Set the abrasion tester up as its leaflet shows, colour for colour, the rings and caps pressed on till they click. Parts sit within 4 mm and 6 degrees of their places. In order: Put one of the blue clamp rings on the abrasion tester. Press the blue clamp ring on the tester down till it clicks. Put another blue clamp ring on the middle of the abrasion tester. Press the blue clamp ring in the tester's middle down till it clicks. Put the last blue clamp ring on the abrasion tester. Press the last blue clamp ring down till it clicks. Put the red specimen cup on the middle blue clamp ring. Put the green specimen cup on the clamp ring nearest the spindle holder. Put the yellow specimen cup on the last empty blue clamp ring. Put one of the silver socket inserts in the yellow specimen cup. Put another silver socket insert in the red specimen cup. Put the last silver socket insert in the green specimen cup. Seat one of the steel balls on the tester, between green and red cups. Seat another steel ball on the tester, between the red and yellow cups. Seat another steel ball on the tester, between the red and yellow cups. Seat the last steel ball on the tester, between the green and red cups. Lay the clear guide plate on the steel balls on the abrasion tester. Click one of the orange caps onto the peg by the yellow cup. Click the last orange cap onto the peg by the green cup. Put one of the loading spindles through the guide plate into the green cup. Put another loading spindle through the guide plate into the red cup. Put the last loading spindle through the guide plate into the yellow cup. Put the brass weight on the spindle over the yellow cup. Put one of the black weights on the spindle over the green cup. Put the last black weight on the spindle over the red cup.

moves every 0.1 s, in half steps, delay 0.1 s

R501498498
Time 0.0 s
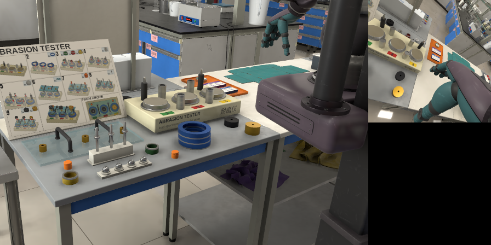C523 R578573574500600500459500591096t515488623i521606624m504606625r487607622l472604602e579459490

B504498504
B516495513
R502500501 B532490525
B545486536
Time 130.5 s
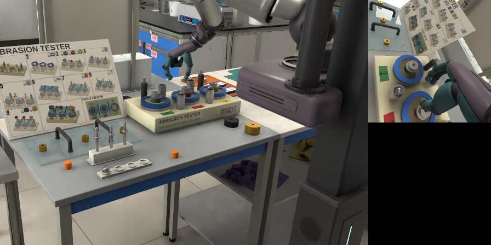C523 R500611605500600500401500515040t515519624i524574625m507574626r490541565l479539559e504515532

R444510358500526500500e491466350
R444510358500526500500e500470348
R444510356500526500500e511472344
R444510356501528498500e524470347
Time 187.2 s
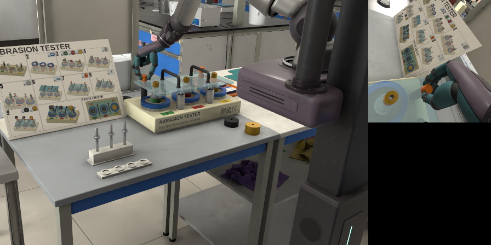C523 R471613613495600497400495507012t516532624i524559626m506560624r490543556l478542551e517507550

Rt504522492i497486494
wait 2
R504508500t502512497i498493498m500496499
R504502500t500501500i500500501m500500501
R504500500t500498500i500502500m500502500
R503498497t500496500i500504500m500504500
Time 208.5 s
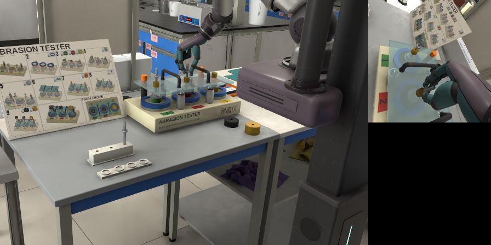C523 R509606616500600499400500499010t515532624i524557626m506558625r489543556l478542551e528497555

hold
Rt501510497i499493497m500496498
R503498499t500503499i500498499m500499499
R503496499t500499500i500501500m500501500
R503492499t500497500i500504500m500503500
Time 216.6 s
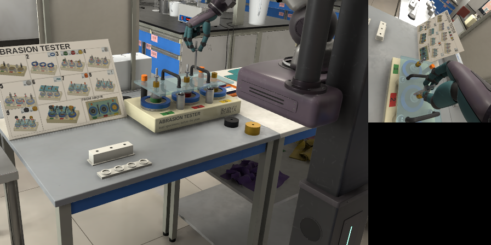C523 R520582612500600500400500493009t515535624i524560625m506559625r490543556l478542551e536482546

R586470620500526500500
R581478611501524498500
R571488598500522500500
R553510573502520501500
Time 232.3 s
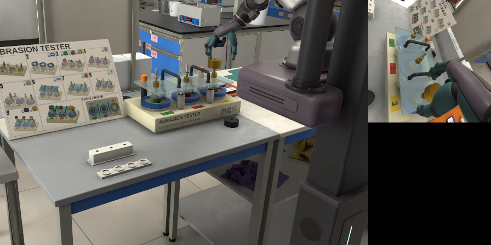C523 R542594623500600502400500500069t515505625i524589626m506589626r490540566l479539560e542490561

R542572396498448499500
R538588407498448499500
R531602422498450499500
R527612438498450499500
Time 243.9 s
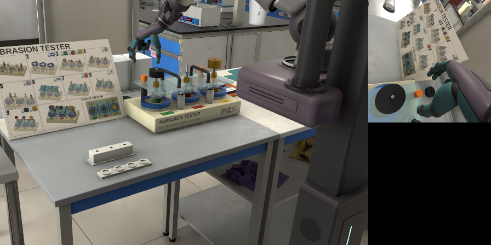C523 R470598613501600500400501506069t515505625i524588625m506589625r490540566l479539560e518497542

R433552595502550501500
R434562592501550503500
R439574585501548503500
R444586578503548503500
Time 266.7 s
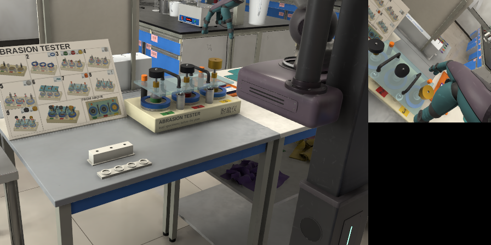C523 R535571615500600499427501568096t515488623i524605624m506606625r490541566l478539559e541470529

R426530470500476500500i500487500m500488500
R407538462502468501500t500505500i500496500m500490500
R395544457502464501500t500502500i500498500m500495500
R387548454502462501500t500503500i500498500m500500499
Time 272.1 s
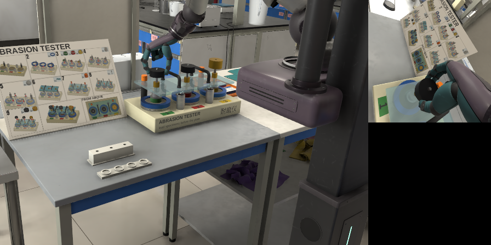C523 R483603596499600500401499514045t515515624i524575625m506576625r490542556l478542551e521489534

R503502499t501511499i499495499m500495499
Rt501500500i500499500m500499500
Rt500498500i500502500m500502500
Ri500502500m500502500
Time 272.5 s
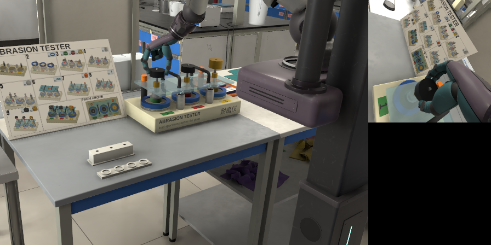C523 R483603596499600500401499514048t515513625i524576625m506576625r490542556l478542551e520489534

hold
hold
hold
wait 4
R503496499t500489500i500513500m500513500r500500503l500499502
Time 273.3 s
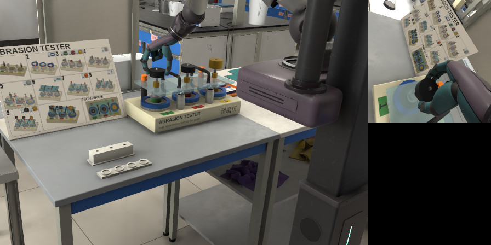C523 R483603596499600500401499514050t515513624i524577625m506578625r490542556l478542551e520489534

R503492499t500478499i500525500m500524500r500499504l500498505
R504476500t500477498i499525499m500525500r500497504l500499504
R506458501500502500500r500499505
R521438507500510500500r500499504l500500502
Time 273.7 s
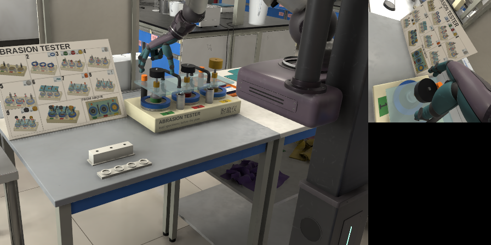C523 R483600596499600500401499514096t515489623i524605625m506604626r490540561l478540556e521487533

R539426515500518500500r500500504
R570428526500528500500m500501500
R596434535500534500500r500500502l501500502
R613442542500536500500
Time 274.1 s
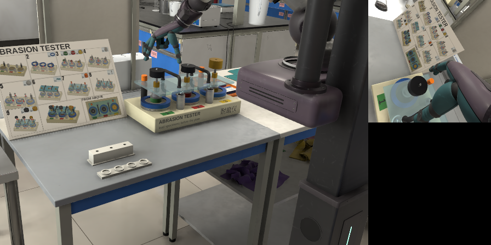C523 R489591598499600500403499524096t515488623i523605624m506606625r490540565l478540557e525482530

R620446545498538499500
R622446546498538499500l500499501
R623446544498538499500
R623448544501538498500e535474493
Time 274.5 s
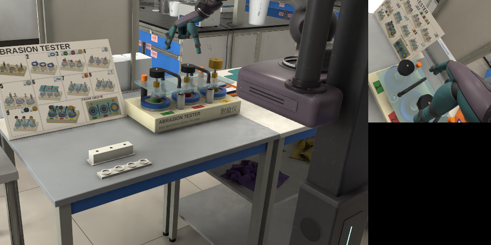C523 R506583605500600500410500543096t515488623i523605624m506606625r490540566l479539559e533475529

R621450543501536498500
R612454539501534498500
R598456536500530500500
R583464529500526500500
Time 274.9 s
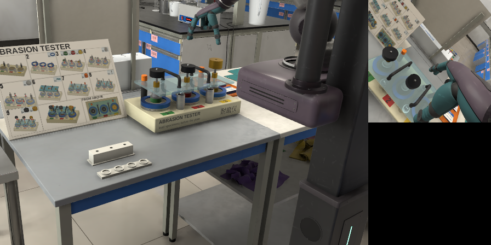C523 R526574612500600500421500561096t515488623i523605624m506606625r490540566l478539559e540471528

R568472525500520500500
R546482515500514500500
hold
hold
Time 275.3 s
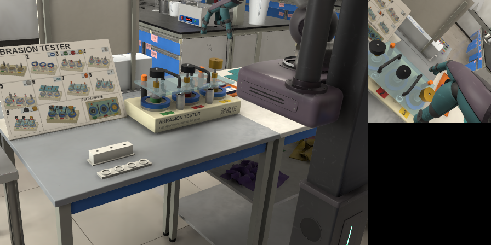C523 R534571615500600500426500568096t515488623i523605624m506606625r490540566l478539559e542469529

hold
hold
hold
hold
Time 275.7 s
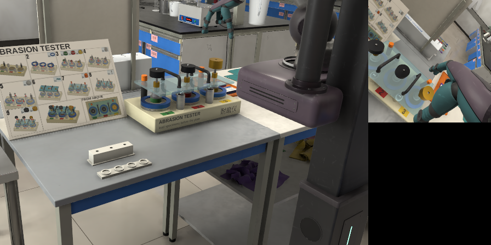C523 R535571616500600500427500568096t515488623i523605624m506606625r490540566l478539559e542469529

hold
hold
hold
hold
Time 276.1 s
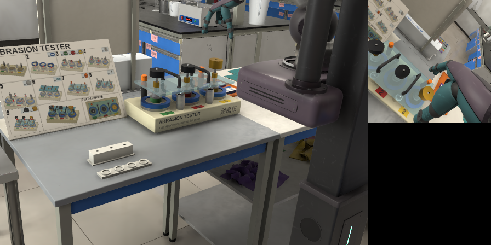C523 R535571616500600500427500568096t515488623i523605624m506606625r490540566l478539559e542469529

hold
hold
hold
hold
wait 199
done
